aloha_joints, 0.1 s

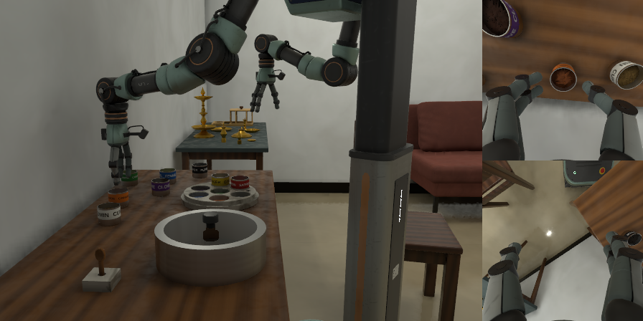R joints 6 0 109 0 -115 -90, 433 -237 234, 0 0 -100, 0 100 0, 126, tips 0 -75 146, 12 74 147, -12 74 147. L joints 12 23 68 23 -81 -59, 465 419 88, 0 0 -100, -63 77 0, 62, tips 0 40 145, 12 -39 146, -12 -39 147. Torso joints 931. Base. Camera -507 1100 373, 61 -76 -21, -78 -62 -1
[0.206, 0.400, 1.187, 0.398, -1.421, -1.032, 0.49, 0.000, 0.040, 0.145, 0.012, -0.039, 0.146, -0.012, -0.039, 0.147, 0.100, -0.002, 1.901, -0.003, -2.000, -1.572, 1.00, 0.000, -0.075, 0.146, 0.012, 0.074, 0.147, -0.012, 0.074, 0.147, 0.931, 0.000, 0.000, 0.000]

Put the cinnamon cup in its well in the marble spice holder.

[0.238, 0.392, 1.107, 0.388, -1.376, -1.063, 0.49, 0.000, 0.040, 0.145, 0.012, -0.040, 0.146, -0.012, -0.040, 0.147, 0.099, -0.001, 1.902, -0.002, -2.001, -1.571, 1.00, 0.000, -0.075, 0.146, 0.012, 0.074, 0.147, -0.012, 0.074, 0.147, 0.931, 0.000, 0.000, 0.000]
